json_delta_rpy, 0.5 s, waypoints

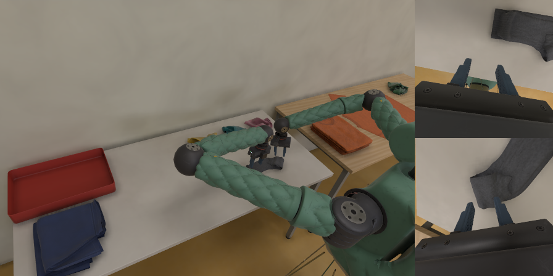R 691 -121 889, -15 -14 -98, 72 67 -20, 39. L 628 122 962, 0 0 -100, 2 -100 0, 50. Base. Camera -117 912 1990, 65 -41 -65, -47 -88 9

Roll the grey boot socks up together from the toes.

{"right": {"position": {"x": -20.9, "y": -20.2, "z": -7.0}, "rotation": {"roll": 12.1, "pitch": -12.4, "yaw": -1.3}, "grip": 0.44}, "left": {"position": {"x": 0.3, "y": -0.5, "z": -0.3}}}
